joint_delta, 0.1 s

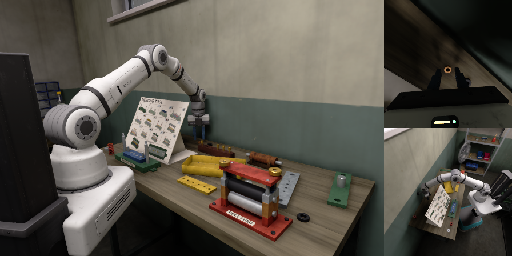R joints 20 58 67 0 55 -30, 703 -231 32, -1 0 -100, 17 -98 0, 33. Torso joints 540. Base. Camera -494 -453 402, 95 20 -25, 20 -98 -5

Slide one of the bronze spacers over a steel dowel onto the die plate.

R500512501500487500500 B500500500
